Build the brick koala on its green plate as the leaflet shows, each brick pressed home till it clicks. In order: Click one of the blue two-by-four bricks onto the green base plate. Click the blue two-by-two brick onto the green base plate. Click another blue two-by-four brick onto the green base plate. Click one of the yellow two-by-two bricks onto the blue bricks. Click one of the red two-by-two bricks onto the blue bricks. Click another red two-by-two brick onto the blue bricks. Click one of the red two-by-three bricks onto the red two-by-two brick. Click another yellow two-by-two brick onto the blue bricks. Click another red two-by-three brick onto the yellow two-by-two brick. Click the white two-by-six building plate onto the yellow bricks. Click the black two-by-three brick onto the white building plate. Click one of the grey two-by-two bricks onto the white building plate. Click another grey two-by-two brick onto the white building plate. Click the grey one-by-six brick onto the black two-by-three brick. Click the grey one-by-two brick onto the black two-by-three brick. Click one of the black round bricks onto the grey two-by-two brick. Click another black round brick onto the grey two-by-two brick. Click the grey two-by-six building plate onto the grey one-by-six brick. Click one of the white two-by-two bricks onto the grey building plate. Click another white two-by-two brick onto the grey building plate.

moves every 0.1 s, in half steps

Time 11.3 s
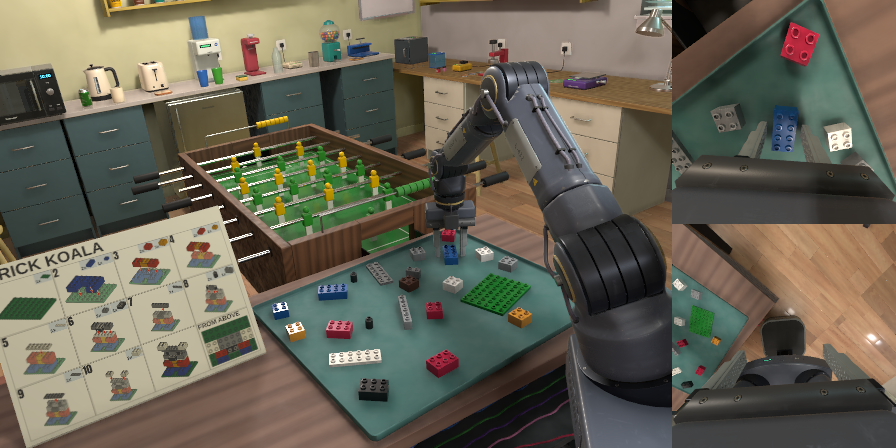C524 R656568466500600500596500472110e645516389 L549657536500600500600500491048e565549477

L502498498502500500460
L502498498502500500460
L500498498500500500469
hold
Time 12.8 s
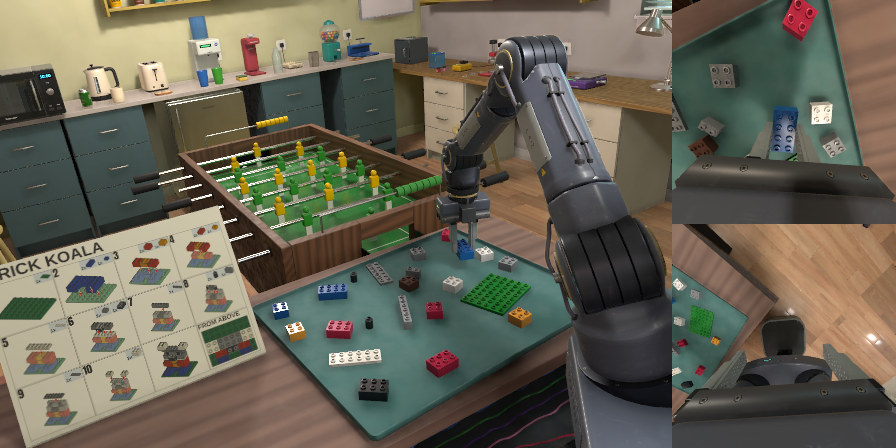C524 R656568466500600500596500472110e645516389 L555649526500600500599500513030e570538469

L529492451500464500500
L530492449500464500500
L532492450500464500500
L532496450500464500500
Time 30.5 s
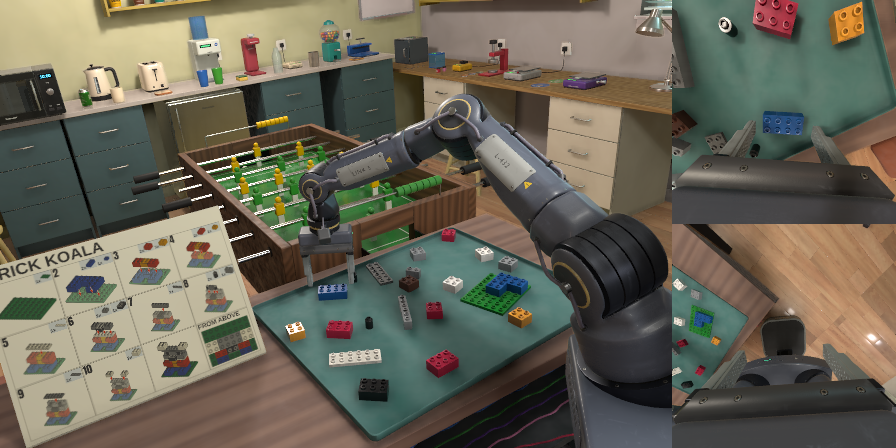C524 R656568466500600500596500472110e645516389 L477652505500600499400500504079e545564479

L500536500
L501522496500498500500
hold
L502498498
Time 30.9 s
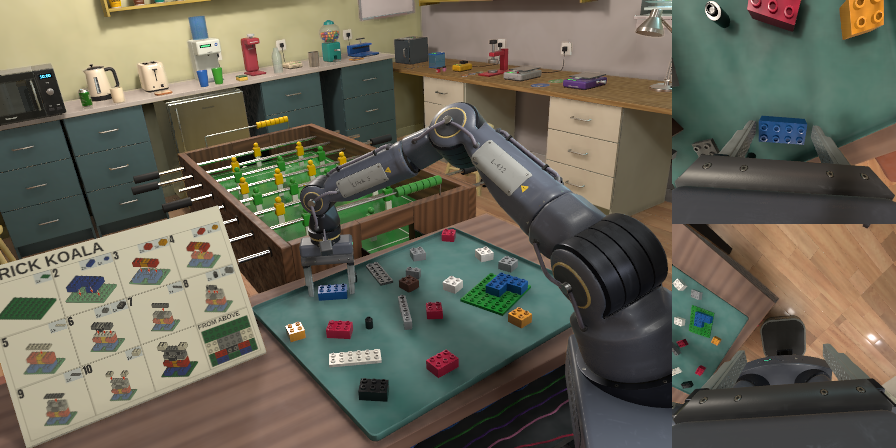C524 R656568466500600500596500472110e645516389 L477657505500600499400500503079e544567479

hold
L502498498502500500460
L500498498502500500460
L500496498500500500460
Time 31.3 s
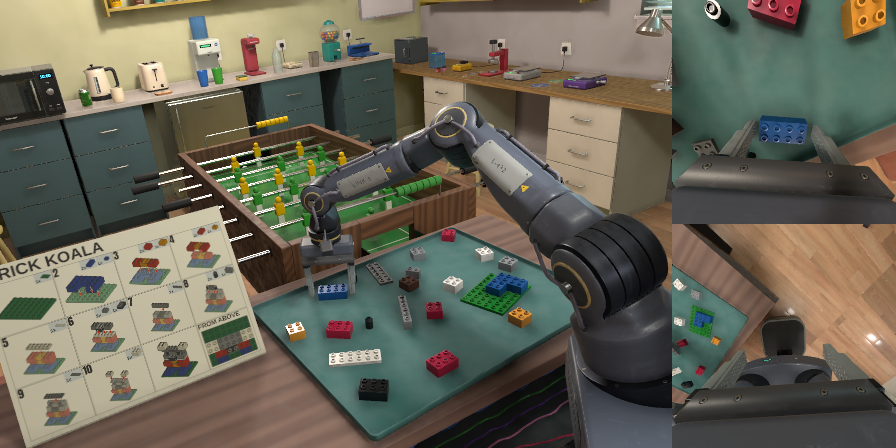C524 R656568466500600500596500472110e645516389 L477657505500600500400500503074e544567479

hold
L503498497500500500460
L503498497500500500490
L502498498500500500490
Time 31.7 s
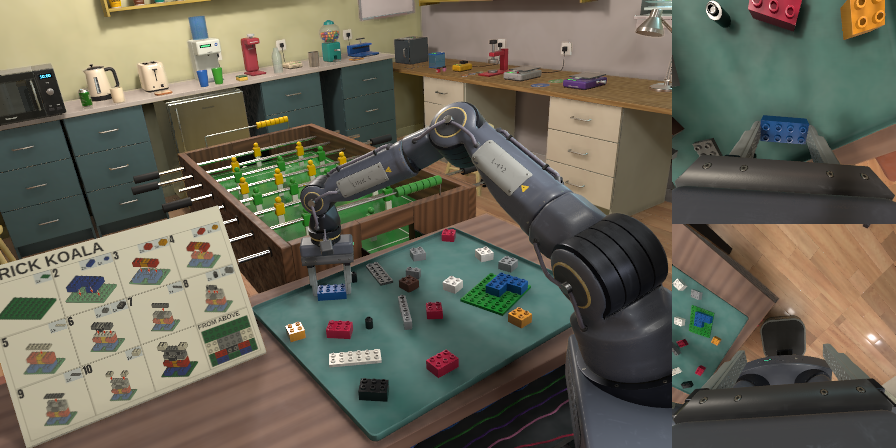C524 R656568466500600500596500472110e645516389 L477657505500600499400500503062e544567479

L500498498500500500490
hold
hold
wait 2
L505476497e510492502
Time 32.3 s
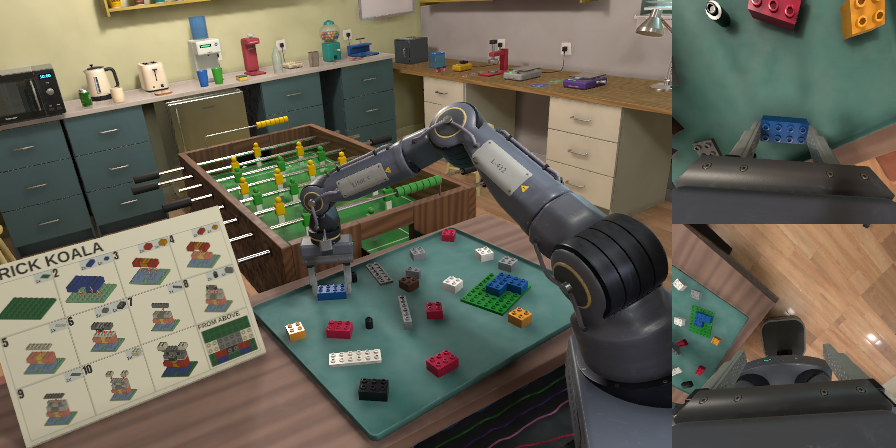C524 R656568466500600500596500472110e645516389 L477657505500600499400500503062e544567479

L516454493500502500500
L550454486500508500500
L585470476500516500500
L608482473500522500500
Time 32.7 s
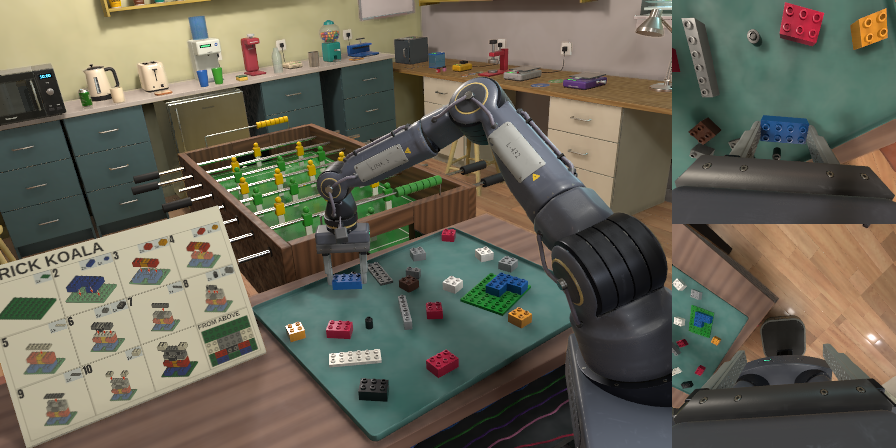C524 R656568466500600500596500472110e645516389 L489650502500600500401500510062e553557478

L613486470500528500500
L613488470500532500500e577438474
L611488469500532500500
L611488469498530500500
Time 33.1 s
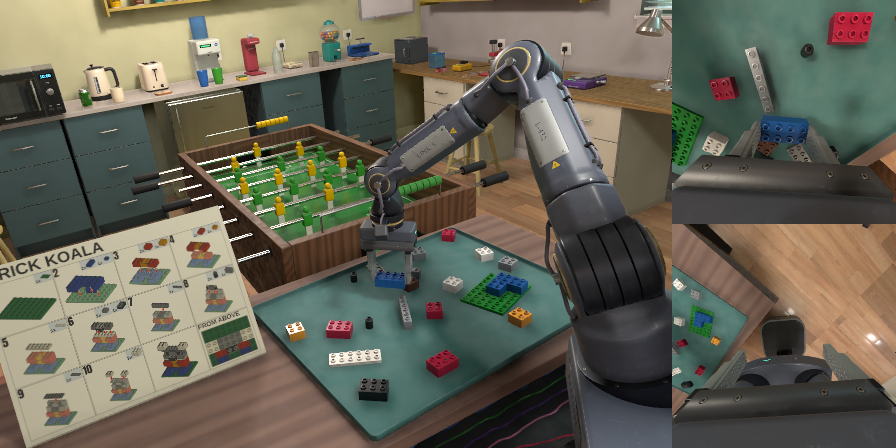C524 R656568466500600500596500472110e645517389 L512647496499600500405499532062e569543473

L611486469498530500500
L613488470500532500500
L611488471500530498500
L609490471500530498500
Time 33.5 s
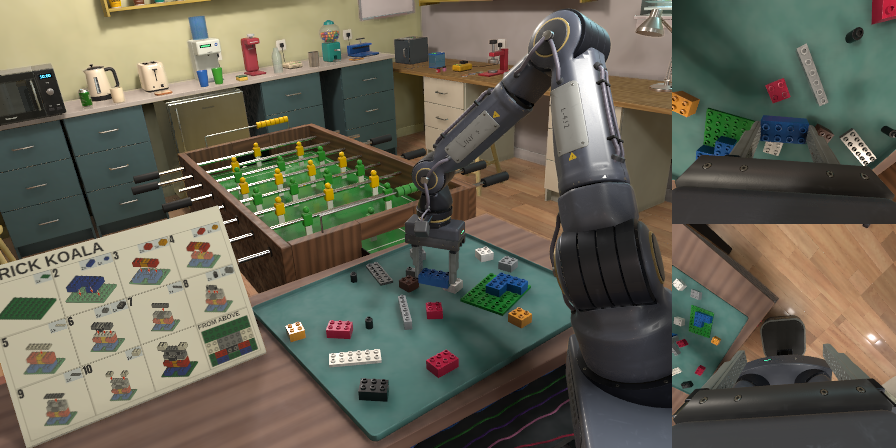C524 R656568466500600500596500472110e645516389 L535645491500600500414500552062e581532463

L611494471498530500500
L609504471500528500500
L600512473500522500500
L577516478500514500500
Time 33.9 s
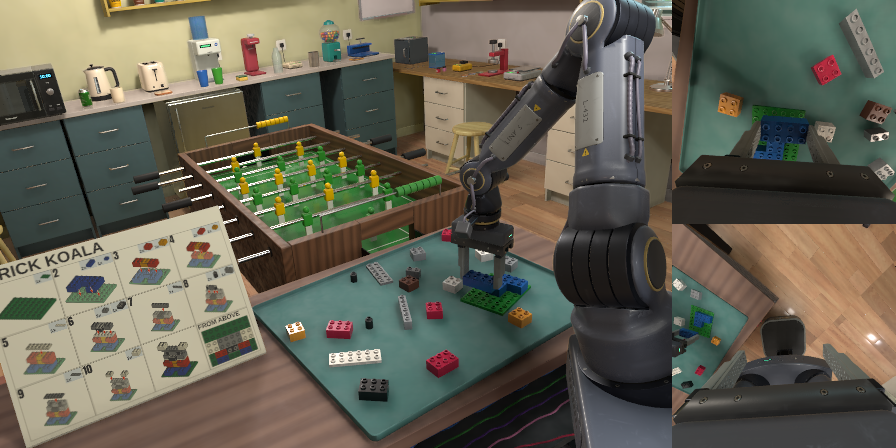C524 R656568466500600500596500472110e645517389 L555646486499600500425499566062e591526454

L553516483
L526510491
L509502496
hold
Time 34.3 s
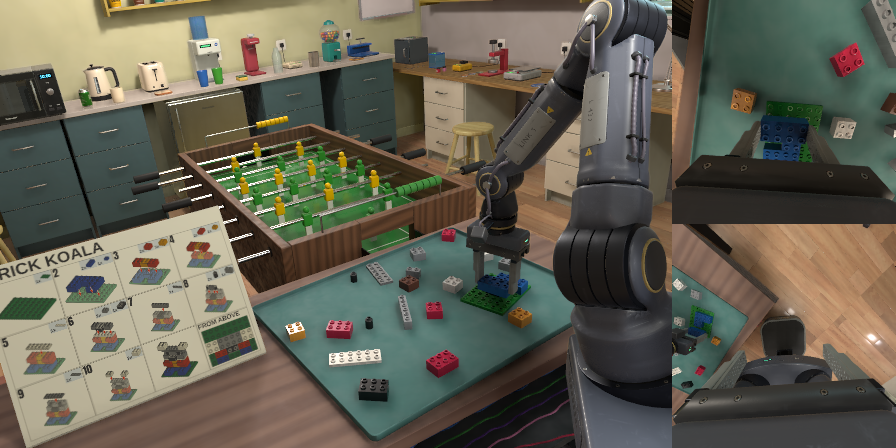C524 R656568466500600500596500472110e645516389 L562649484499600500426500568062e595526452

L500498498
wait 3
L500500500
hold
hold
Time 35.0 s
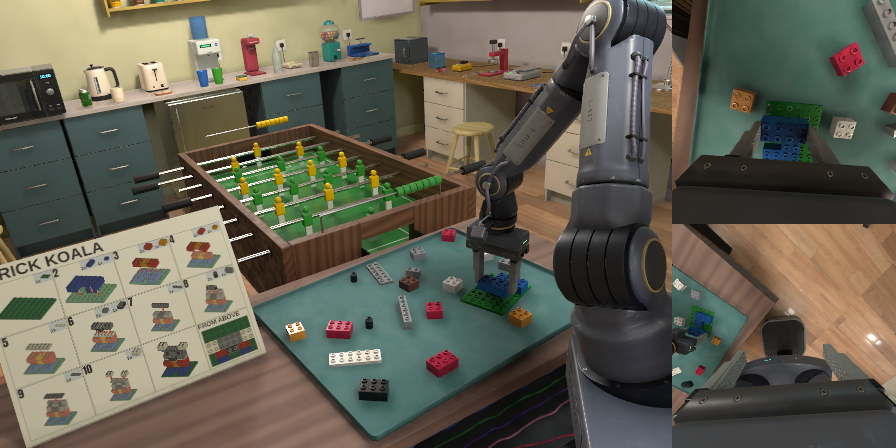C524 R656568466500600500596500472110e645516389 L562649484500600500426500568062e595526453

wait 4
L500508498
L502520498
L502526498
L504524501
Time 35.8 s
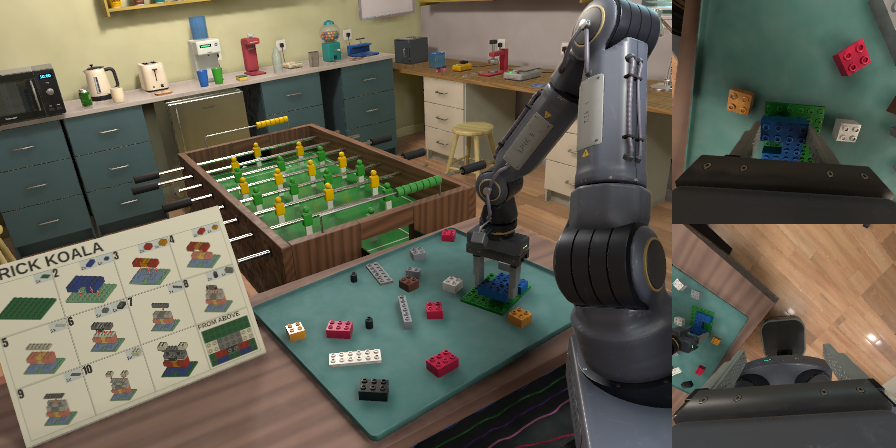C524 R656568466500600500596500472110e645516389 L562652484500600500426500568062e594528456

L504516501
hold
L500502498
L500502498
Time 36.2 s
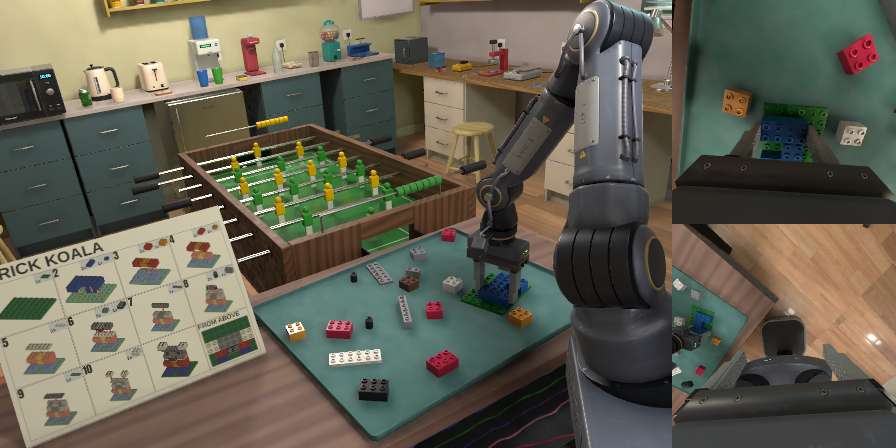C524 R656568466500600500596500472110e645516389 L562655484500600500426500568062e593529458

L500510498
L500516498
L500520498
L500520498
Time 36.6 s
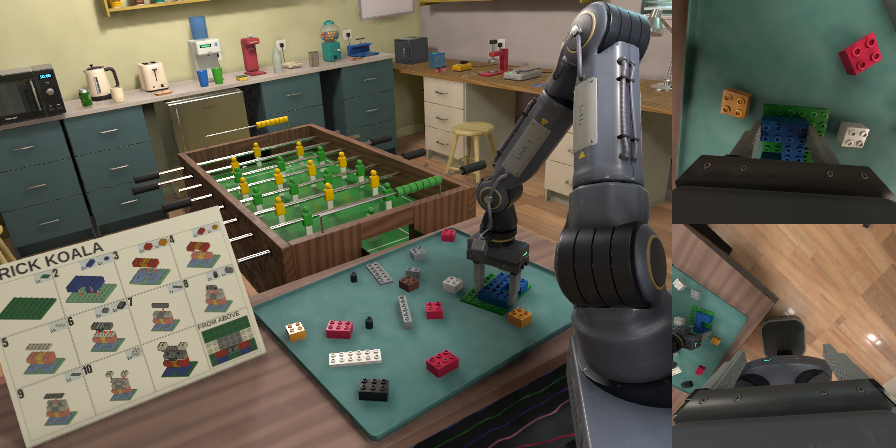C524 R656568466500600500596500472110e645516389 L562656484500600500426500568062e593530459

L500522498
hold
hold
L500512498500500500510
L500502498
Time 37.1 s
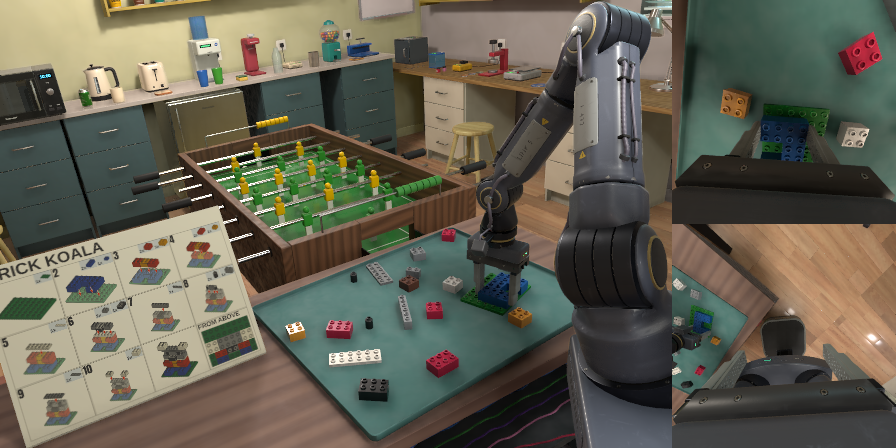C524 R656568466500600500596500472110e645517389 L562656484500600500426500568062e593530459

L500500498
hold
hold
hold
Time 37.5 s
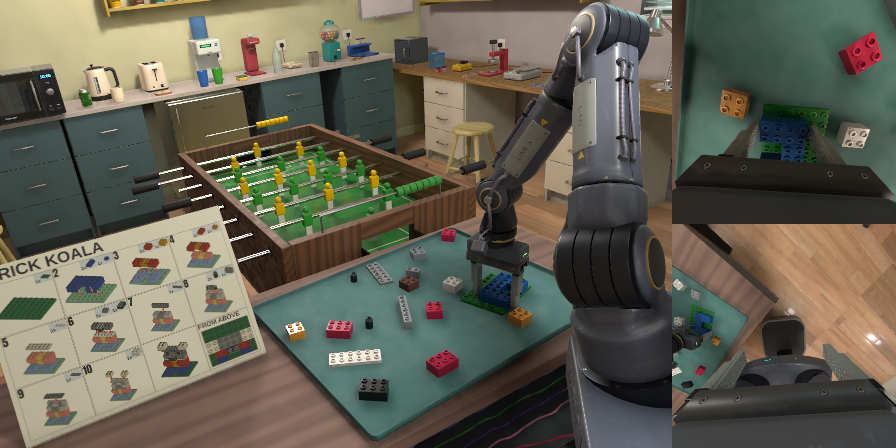C524 R656568466500600500596500472110e645517389 L562656485500600500426500568072e593530458

hold
hold
L500480498
L503460495500502500500
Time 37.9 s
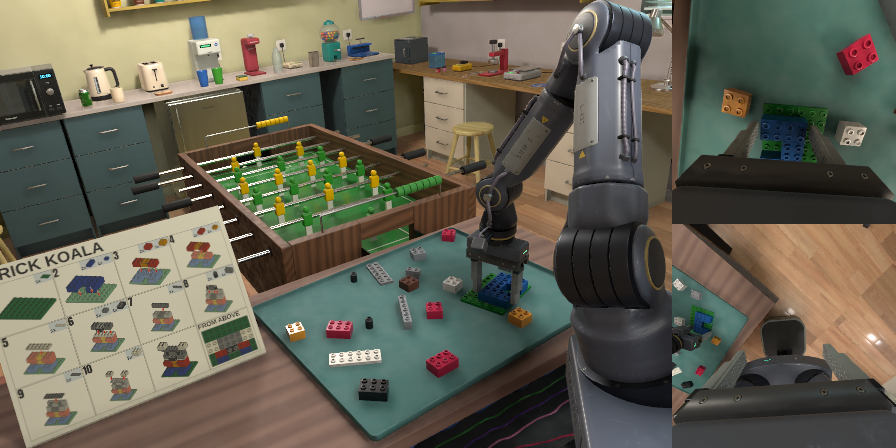C524 R656568467500600500596500472110e645517389 L562654485500600500426500568072e593529457

L512448474500510500500
L521450449500518500500e513458431
L530468431500524500500e504462433
L531492425500526500500e493470447
